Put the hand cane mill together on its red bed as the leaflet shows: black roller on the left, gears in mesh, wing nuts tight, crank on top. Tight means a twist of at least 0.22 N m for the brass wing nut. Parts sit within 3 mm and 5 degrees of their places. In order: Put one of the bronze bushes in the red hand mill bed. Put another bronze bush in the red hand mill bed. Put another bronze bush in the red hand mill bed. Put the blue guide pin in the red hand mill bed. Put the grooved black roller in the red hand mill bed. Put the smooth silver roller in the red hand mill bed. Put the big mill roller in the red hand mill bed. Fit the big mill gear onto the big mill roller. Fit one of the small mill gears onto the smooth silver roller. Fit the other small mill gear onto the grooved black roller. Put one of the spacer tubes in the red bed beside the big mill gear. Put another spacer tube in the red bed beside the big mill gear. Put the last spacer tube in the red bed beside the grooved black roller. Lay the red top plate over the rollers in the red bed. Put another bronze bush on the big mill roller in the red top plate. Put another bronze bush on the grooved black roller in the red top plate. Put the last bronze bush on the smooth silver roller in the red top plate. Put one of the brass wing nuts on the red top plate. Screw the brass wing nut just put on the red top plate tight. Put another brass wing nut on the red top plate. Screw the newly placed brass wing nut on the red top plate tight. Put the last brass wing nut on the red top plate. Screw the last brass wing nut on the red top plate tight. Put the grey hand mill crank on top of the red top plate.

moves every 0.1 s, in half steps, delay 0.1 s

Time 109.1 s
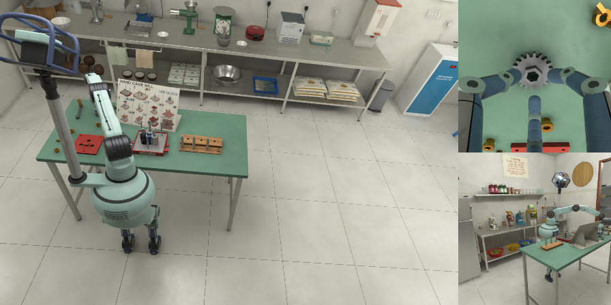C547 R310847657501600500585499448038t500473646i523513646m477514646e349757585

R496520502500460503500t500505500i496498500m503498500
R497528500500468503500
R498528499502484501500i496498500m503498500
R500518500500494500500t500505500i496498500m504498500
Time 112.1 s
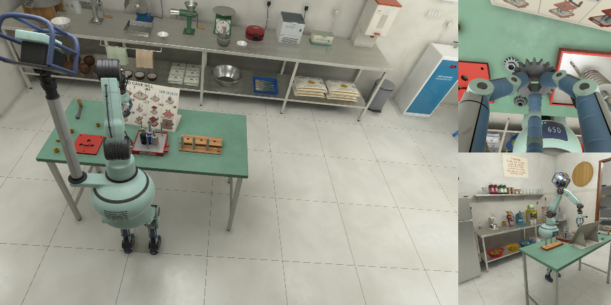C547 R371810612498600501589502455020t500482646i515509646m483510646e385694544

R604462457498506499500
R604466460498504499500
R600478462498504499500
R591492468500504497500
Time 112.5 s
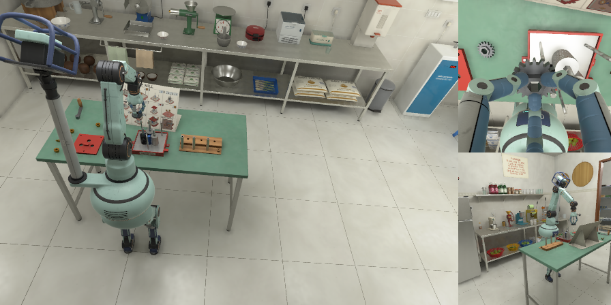C547 R393802602498600501587503451020t500482646i515509646m483510646e391689532

R571504475500504497500
R546510484
R525506493
hold
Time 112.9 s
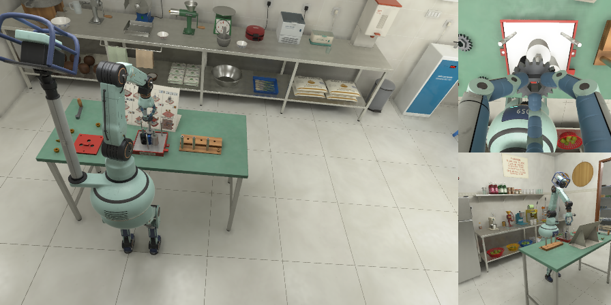C547 R408803596498600501586502449020t500482646i515509646m483510646e393688529

hold
R500500500i481490489m518488489
hold
R497506500498500499500
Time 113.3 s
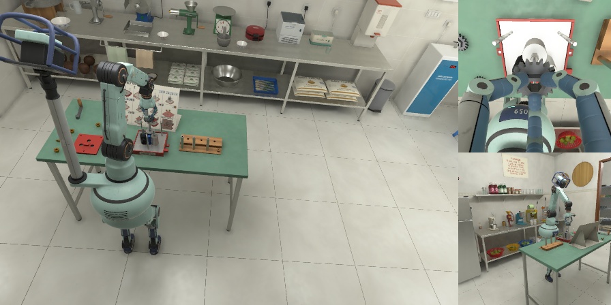C547 R410803596499600501586502449020t500482646i515509646m483510646e393688529

R497514500
R497520500498500499500
R500526500
R501532498
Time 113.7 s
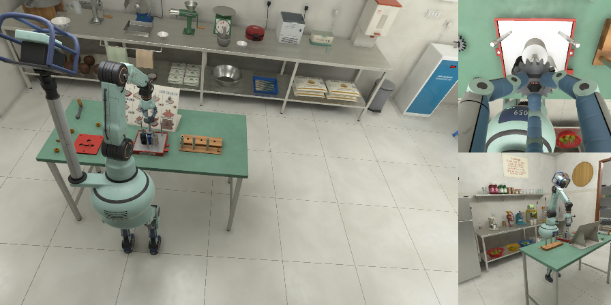C547 R409806596500600500586500449020t500482646i515509646m483510646e393689531

R501538498
R500538500
R500538500
R498538499
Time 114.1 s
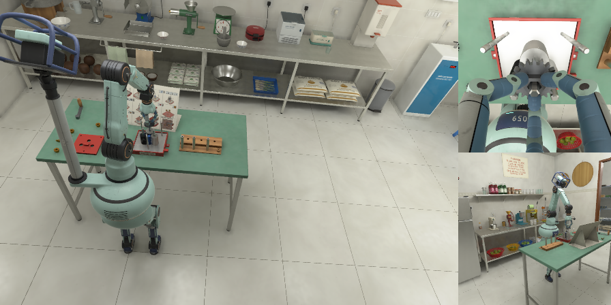C547 R409814596500600500586500449020t500482646i515509646m483510646e395691537

R498538499
R500522500
hold
hold
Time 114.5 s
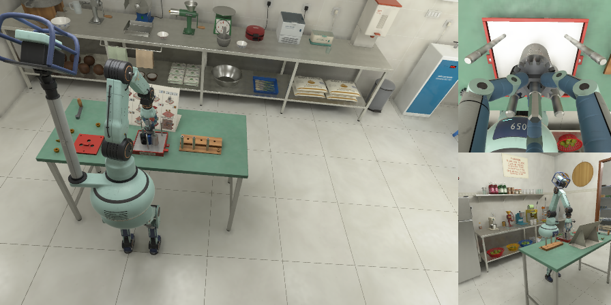C547 R409822596500600500586500449020t500482646i515509646m483510646e396693542

hold
R500504500
R500508500
R500510500
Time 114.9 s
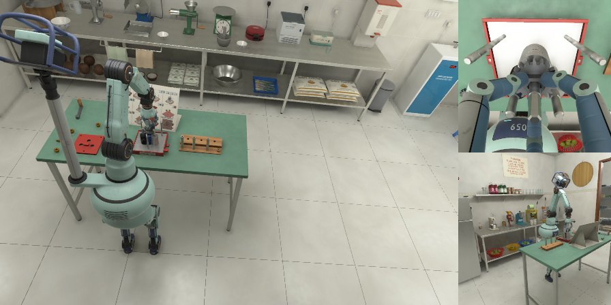C547 R409822596500600500586500449020t500482646i515509646m483510646e396693542

R500510500
R500508500
R500508500
R500508500
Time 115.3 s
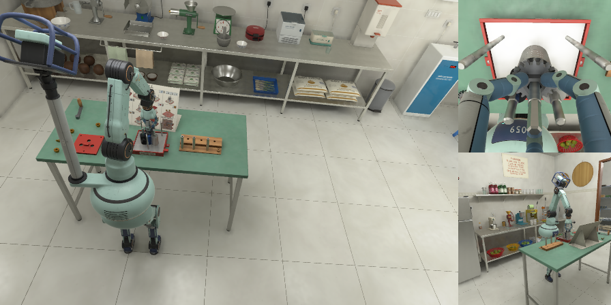C547 R409825596500600500586500449020t500482646i515509646m483510646e396694544

R500508500
R500510497
R500510497
R500504500
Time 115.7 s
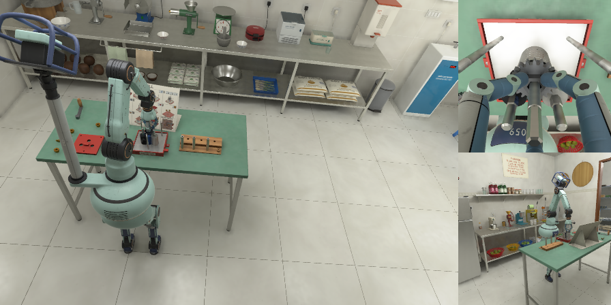C547 R409827596500600500586500449020t500482646i515509646m483510646e397695546

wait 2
Rt500511495i486492492m514491492
Rt500504499i495497498m505497498
Rt500499500i501501500m499500500
Rt500497500i503502500m497502500
R500500500t500496500i503502500m497502500
hold
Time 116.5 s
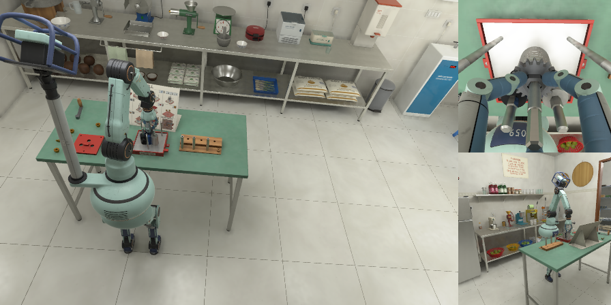C547 R409827596500600500586500449025t500480646i517510646m481511646e397695546

R500496500t500498500m499500500
R500478500m501500500
R500454500t500496500i504502500m498501500
R500426500t500496500i505502500
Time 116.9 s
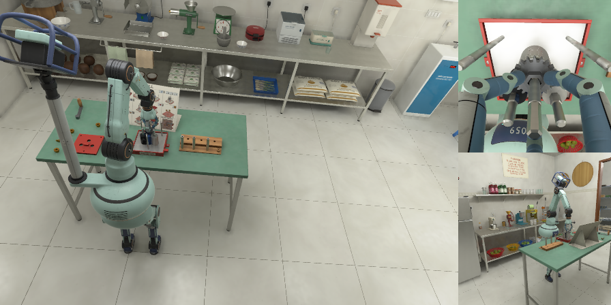C547 R409824596500600500586500449029t500478646i518511646m480512646e396695545

R497408500t500496500m497502500
R492410501
R479428502
R453462503
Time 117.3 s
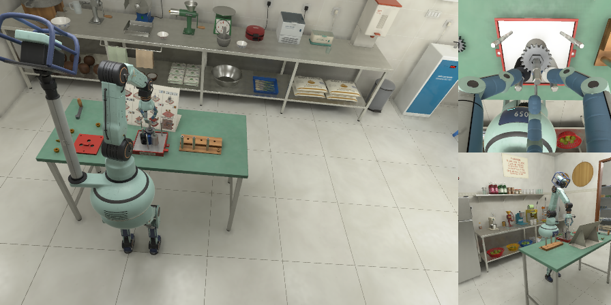C547 R408805596500600500586500449037t500473646i523513646m477514646e393689531

R426492505500498500500
R411524506
R406550505
R408566504
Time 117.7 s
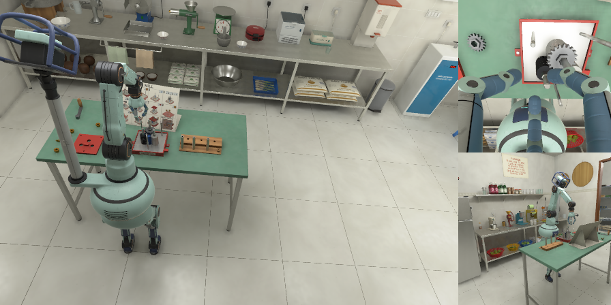C547 R391806597501600500586500450038t500473646i523513646m477514646e390688529

R413572503
R418578504
R423584503500498503500
R423588503
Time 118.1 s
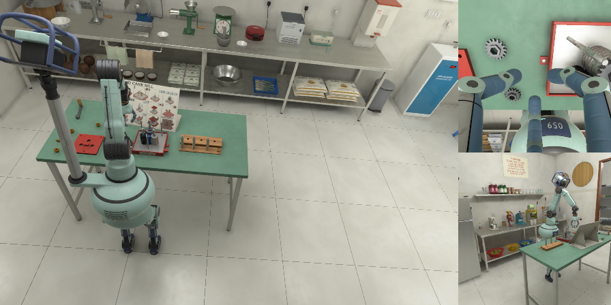C547 R373822598501600500586499450038t500473646i523513646m477514646e385693541

R426586503
R429582502502500501500
R437574501
R453556500
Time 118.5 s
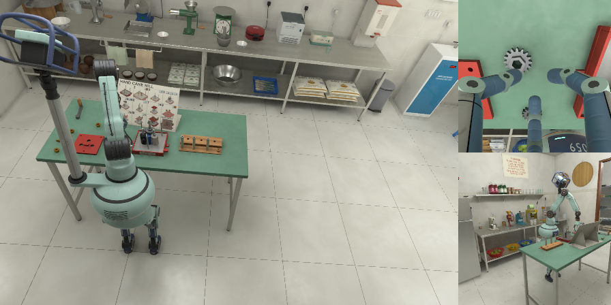C547 R357840598501600500587499450038t500473646i523513646m477514646e376702556

R469538502
R484518501
hold
hold
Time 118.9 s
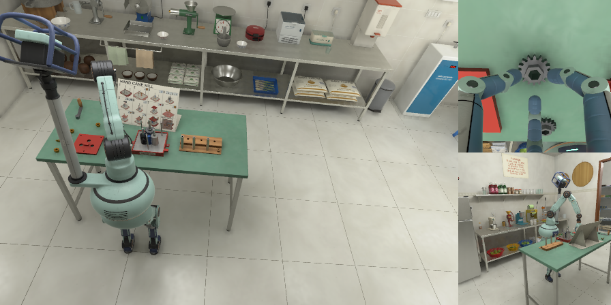C547 R351847599500600500587500450038t500473646i523513646m477514646e370708562

hold
R502514501500488500500
R500528503500478500500t500504500i496498500m503498500
R500532503500484500500
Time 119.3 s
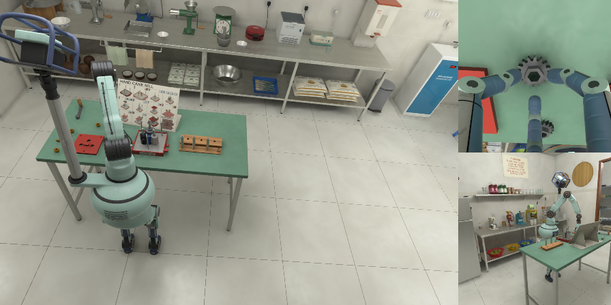C547 R351849599500600500590500456038t500473646i523513646m477514646e370709563

R500528500t500504500m503498500
R500514500500498500500t500504500i496498500m503498500
R500504500t500504500i496498500m503498500
R500502500t500504500m503498500
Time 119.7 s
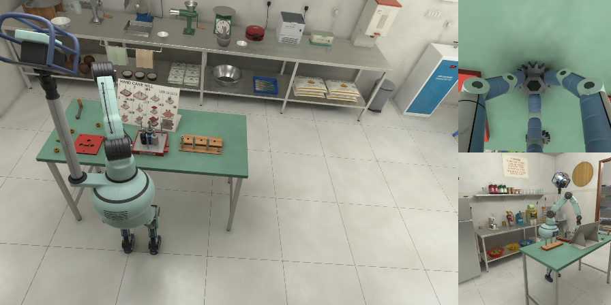C547 R351853599500600500592500461028t500479646i519511646m480511646e368712566

Rt500502500i496498500m503498500
Rt500499500i496498500m503498500
Rt500501500i499499500m501500500
Rt500507497i492496496m508496496
Rt500514494i485492492m515492492
R500498500t500517492i481489488m519489489
R504480501500506500500
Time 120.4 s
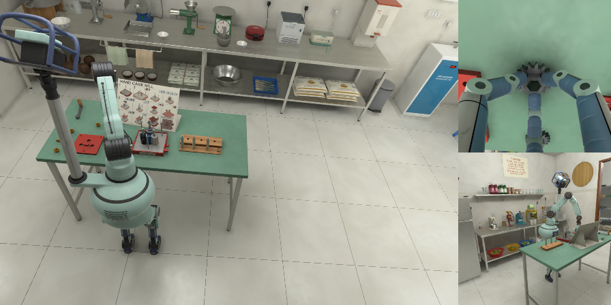C547 R351853599500600500592500461021t500481646i515509646m483510646e368713566

R512460501500512500500t500515493
R533440502500518500500
R554428505500526500500
R566432504500528500500
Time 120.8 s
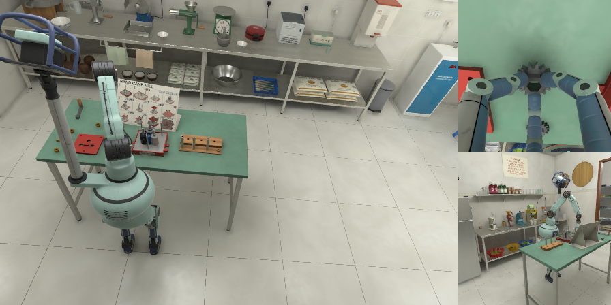C547 R355845599500600500588500453020t500482646i515509646m484509646e372707561

R568446506498526499500
R556466504498520499500
R539484504498514499500
R520496503
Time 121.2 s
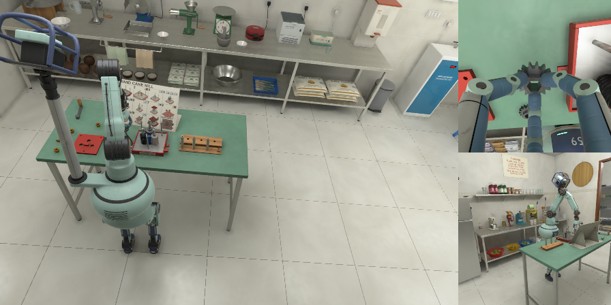C547 R369833600500600500578500437020t500482646i515509646m484509646e381700553

R506498502501502498500
hold
R500500500
B499500500
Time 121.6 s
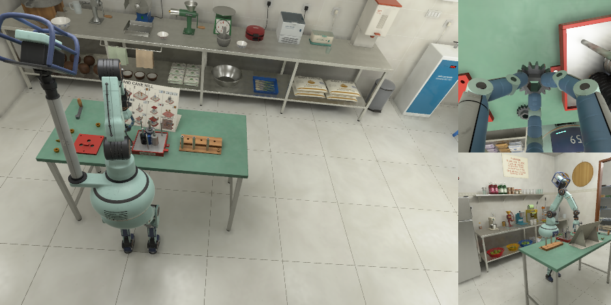C547 R371833601500600500576500435020t500482646i515509646m484509646e382699553

B493505500
B482513500
B471521500
B465526500
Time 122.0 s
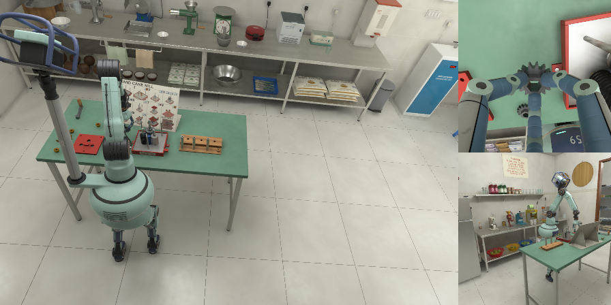C547 R370833598500600500576500435020t500482646i515509646m484509646e380699549

B465525500
B471520500
B482513500
hold
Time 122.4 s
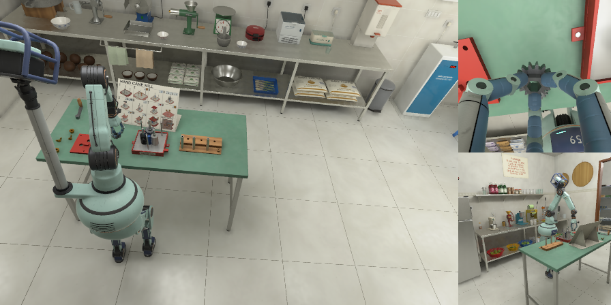C547 R358833582501600501576500435020t500482646i515509646m484509646e370699534

hold
hold
hold
hold
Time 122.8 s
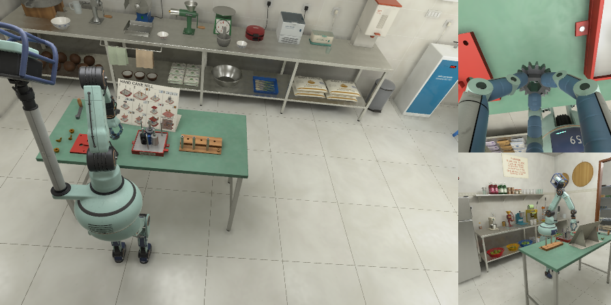C547 R358833581500600500576500435020t500482646i515509646m484509646e369699533

hold
hold
R520484503500506500500
R545468503500514500500
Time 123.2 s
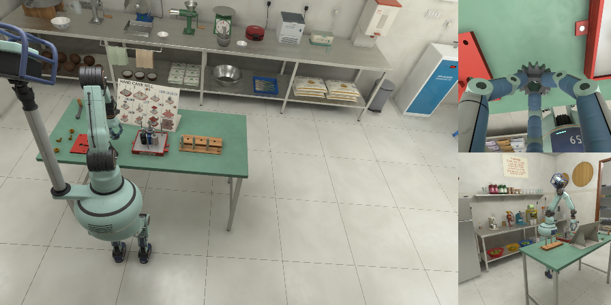C547 R358833581500600500576500435020t500482646i515509646m484509646e369699533

R569450504500522500500
R587436507500528500500
R596430509500532500500
R598430508498532499500i483488490
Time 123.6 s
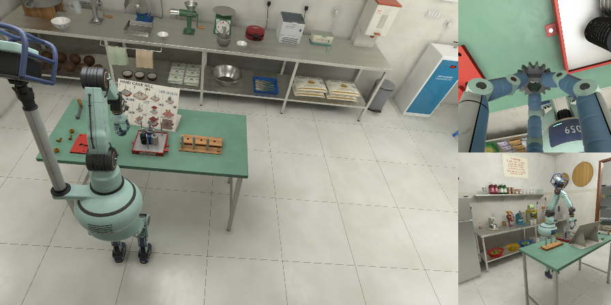C547 R372823582500600501564501423020t500482646i515509646m484509646e375695525

R601434508498532499500
R606438508500532497500
R610446509500532497500
R610462509498532499500
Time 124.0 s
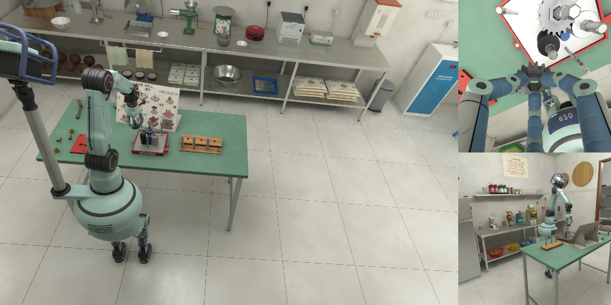C547 R394808583500600500544501410020t500482646i515509646m484510646e380691518

R596494509498530499500
R575522506500526497500
R548536503500518497500
R524540501500512497500
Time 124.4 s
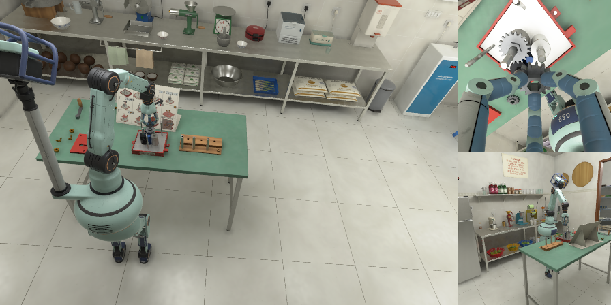C547 R415806585500600500523500403020t500482646i515509646m484510646e386693521

R509526502501506498500
Ri482489489m517488490
hold
hold
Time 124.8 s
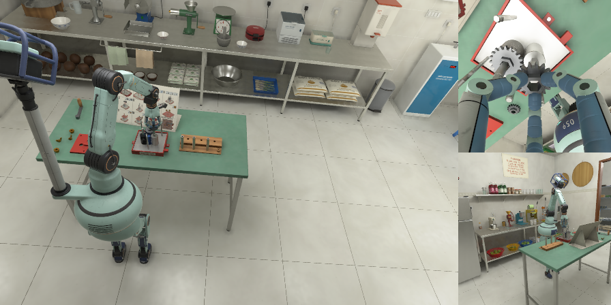C547 R418811585500600500517500401020t500482646i515509646m484509646e389695524

R498506499
R497516498
R498524499
R500528500
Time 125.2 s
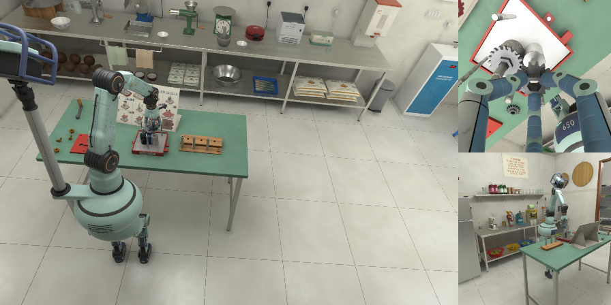C547 R418813585500600500517500401020t500482646i515509646m484509646e389695525

R500534500
R500538500
R500526500
hold
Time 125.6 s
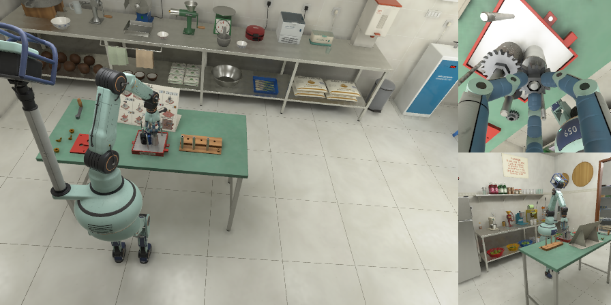C547 R418820585500600500517500401020t500482646i515509646m484509646e391698529

hold
hold
hold
R500502500502498501500
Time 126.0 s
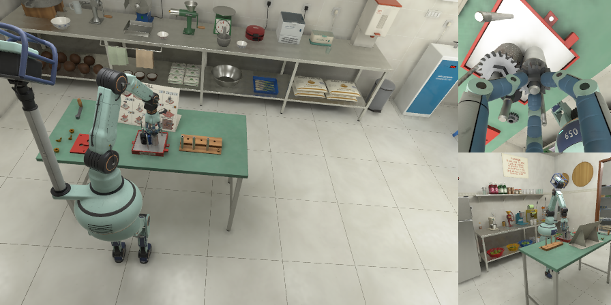C547 R418822585500600500517500401020t500482646i515509646m484509646e391698530

R501508498
R501510498502498501500
R500510500
R500510500
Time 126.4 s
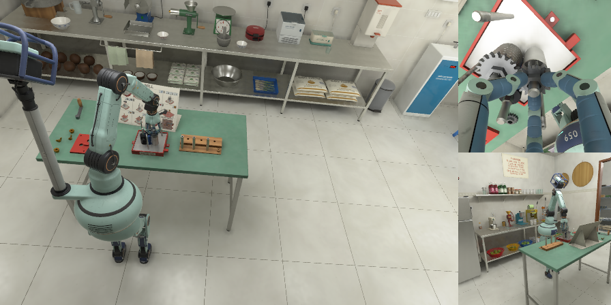C547 R418823585500600501519501402020t500482646i515509646m484509646e391699530

R500510500
R500510500
R500508500
R500508500
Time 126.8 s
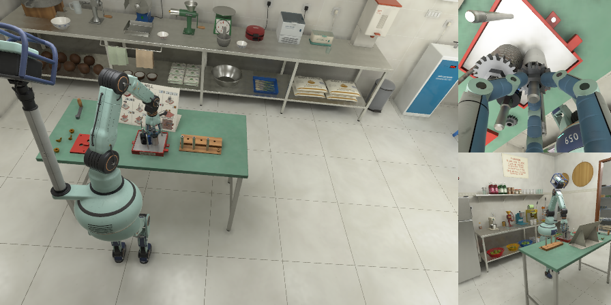C547 R418825585500600501519501402020t500482646i515509646m484509646e392700532

R500508500
R500506500
hold
hold
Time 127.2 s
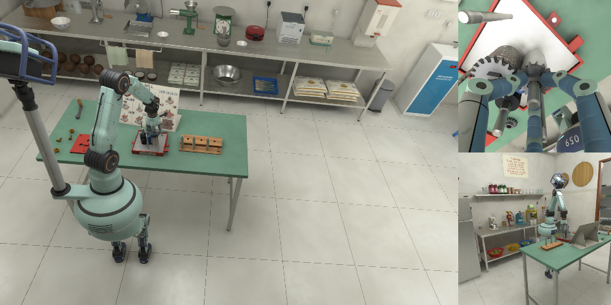C547 R418827585500600501519501402020t500482646i515509646m484509646e393700533

hold
R500498500t500508497i491494496m509494496
Rt500499500i499500500m501500500
R500498500t500498500i502501500m498501500
Rt500496500i503502500m497502500
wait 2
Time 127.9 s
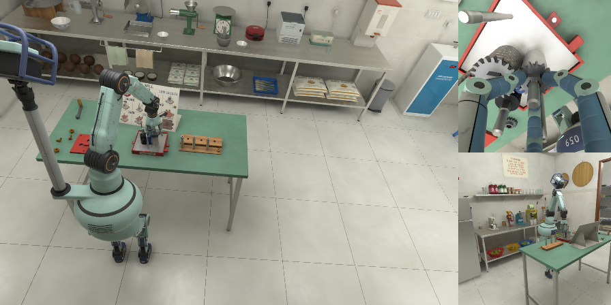C547 R418827585500600501519501402025t500479646i517510646m482510646e393700533

R500476500i502501500m499501500
R500450500t500496500i505503500m497502500
R498424499m496502500
R496408499
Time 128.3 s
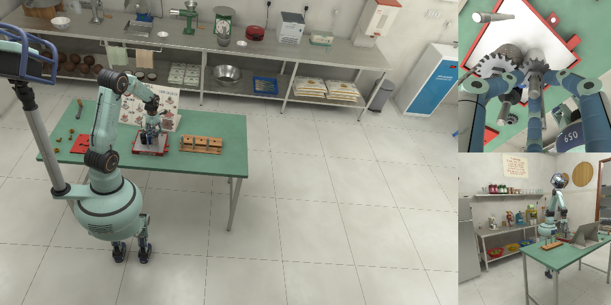C547 R418822585500600502519502402031t500476646i520511646m480512646e391698529

R484416495498492499500
R467440488497484500500
R444478478499482502500
R421510472500480500500
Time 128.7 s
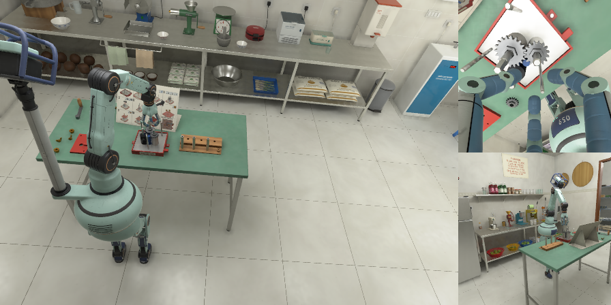C547 R414804584500600501525501403038t500473646i523514646m477513646e386692519

R411532466498478499500
R407546464499478502500
R413558466499478502500
R417568468499478502500
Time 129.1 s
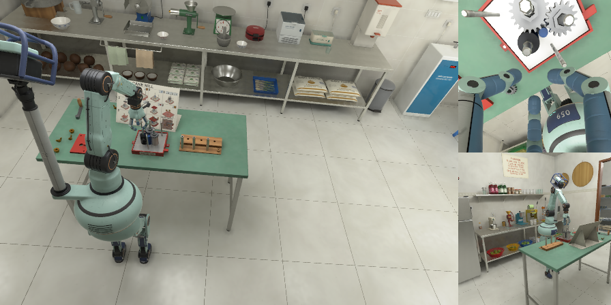C547 R395810577500600501540500408038t500473646i523514646m476513646e380690514

R420574471499478502500
R423576470499478502500
R424578469500478500500
R424578469502478501500
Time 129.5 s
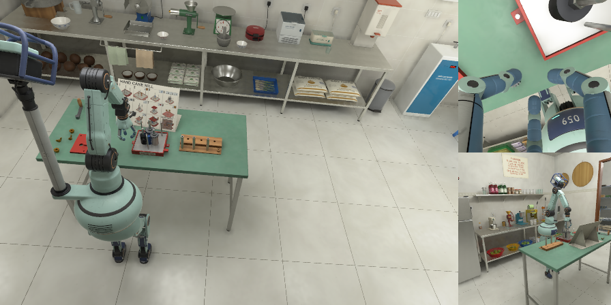C547 R377826570501600500555499416038t500473646i523514646m476513646e376693521

R427572471500478503500
R436564475499480502500
R451550482499486502500
R467534488500492503500
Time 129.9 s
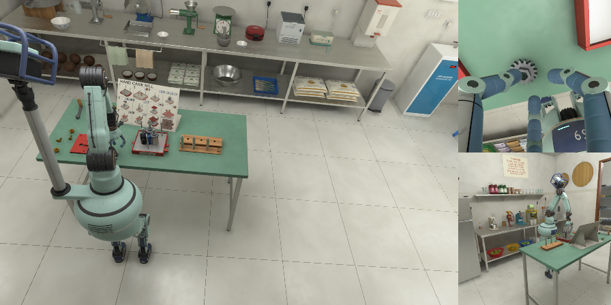C547 R362842563501600499568499427038t500473646i523514646m476513646e369699533

R483516493502496501500
hold
hold
hold
